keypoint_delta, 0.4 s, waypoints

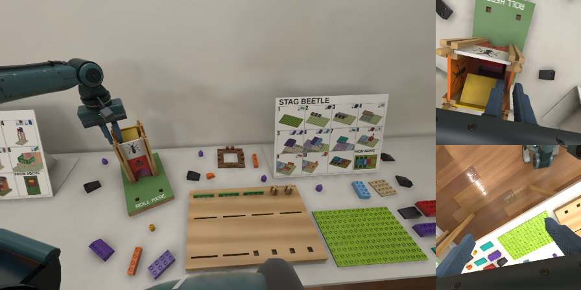R 439 302 44, 0 100 1, -96 -1 27, 110. L -325 384 466, 0 100 0, -90 0 -44, 16. Base. Camera 583, 0 66 75, 100 0 0

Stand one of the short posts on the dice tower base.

R500500502500499497500500497 L521442495480500502519500497 B499500500
